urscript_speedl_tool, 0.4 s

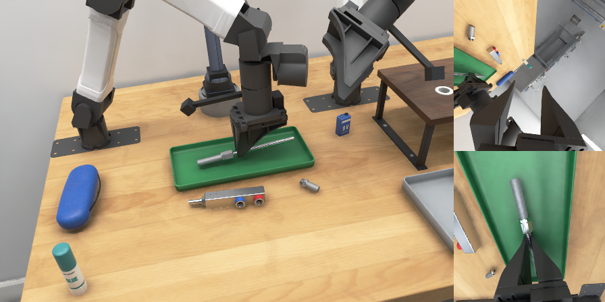R -14 538 700, 2 100 -2, -25 3 97, 8. L 166 350 603, -72 45 -54, -3 -79 -62, 50. Camera 565, -4 61 79, 100 7 0

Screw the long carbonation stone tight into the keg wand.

speedl(in_tool([0.006, 0.004, 0.021, -0.02, 0.13, -0.01]), a=5) # right
rq_move(242) # right
speedl(in_tool([0.000, 0.000, 0.000, 0.00, 0.00, 0.00]), a=5) # left
rq_move(87) # left
